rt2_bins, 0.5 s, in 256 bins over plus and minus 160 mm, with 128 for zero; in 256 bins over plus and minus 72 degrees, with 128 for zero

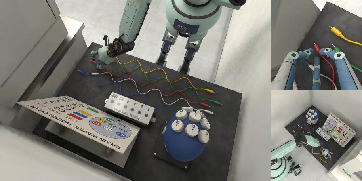R 472 -384 34, 10 -66 -74, -11 74 -67, 19, tips 0 -17 146, 15 8 146, -15 8 147. Base. Camera 897 37 839, -39 -17 -91, -39 92 -1

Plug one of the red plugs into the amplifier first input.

0 129 124 113 128 127 127 221 128 128 128 128 128 128 128 128 128 128 128 128
